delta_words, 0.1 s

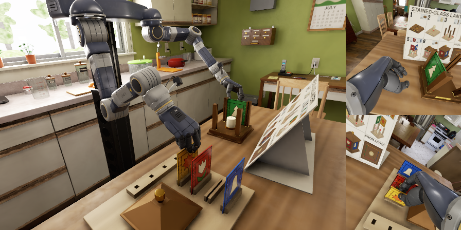R 37 315 493, 12 98 13, 75 0 -67, 0, tips 16 39 123, 24 52 124, 9 51 125, -10 40 62, -19 35 59. L 314 341 974, -19 73 -65, -96 -1 28, 16, tips 15 -31 124, 21 -62 126, 4 -62 125, -12 -63 122, -28 -65 109. Base. Camera 439, -2 39 92, 100 5 0

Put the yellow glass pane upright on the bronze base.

R up 5t502525489i497490495m496487493r500500499l501500500 L right 0 close 1t500500500i500500500m500500500r500500500 B500500500
